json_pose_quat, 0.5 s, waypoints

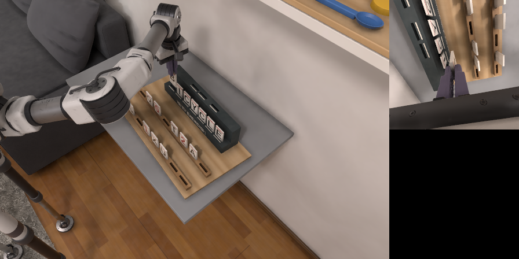R 796 1 225, 0 0 -100, -100 -4 0, 5. Base. Camera 422 -733 987, 32 50 -81, 84 -54 0
{"arm": {"position": [0.796, 0.001, 0.225], "rotation": [0.002, 0.720, -0.694, -0.001], "gripper": 0.005}, "base": [0.000, 0.000, 0.000]}

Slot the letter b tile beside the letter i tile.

{"arm": {"position": [0.833, 0.076, 0.194], "rotation": [0.000, 0.721, -0.693, 0.001], "gripper": 0.000}}
